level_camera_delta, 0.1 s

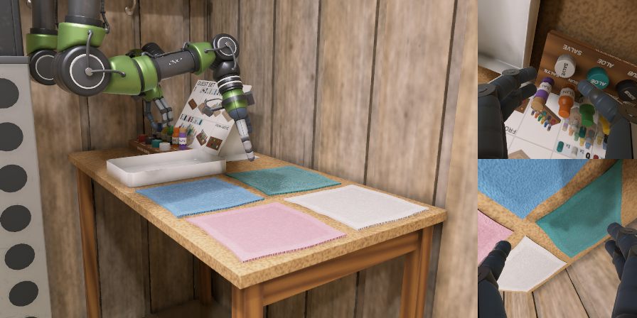R 24 217 1153, 28 90 34, -9 -33 94, 118, tips 0 -68 146, 12 68 147, -12 68 147. L -274 236 1569, 25 97 0, -72 18 67, 50, tips 0 34 145, 12 -33 146, -12 -33 147. Base. Camera 1167, 0 22 97, 100 -1 0

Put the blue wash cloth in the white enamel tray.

R502497504510519501499t500501500i500499500m500499500 L521496484500483485503t500500500i500499500m500498500 B500500500
